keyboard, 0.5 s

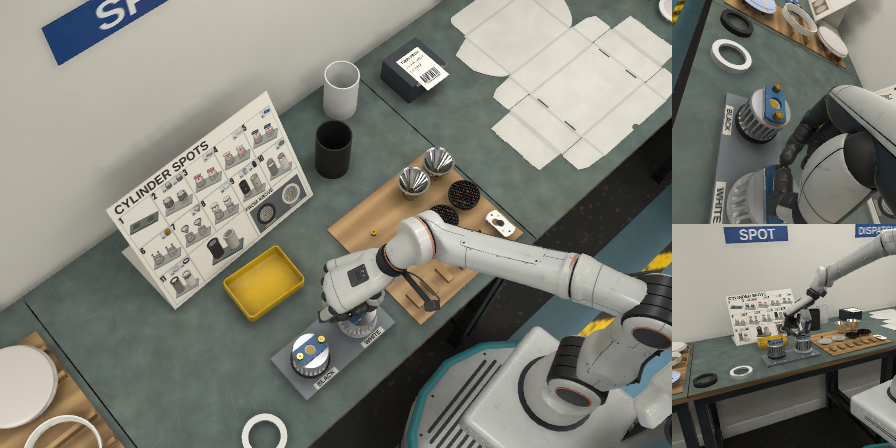R 90 1480 530, 0 100 1, -96 0 -29, 0, tips 24 52 154, 26 80 156, 9 62 98, -14 57 88, -30 57 79. Base. Camera 1566, 4 89 45, 100 -4 0

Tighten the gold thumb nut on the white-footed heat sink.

> e8 thumb -1 -7 4 index -1 7 5 middle 0 1 -6 ring -1 2 -6 little -1 2 -6
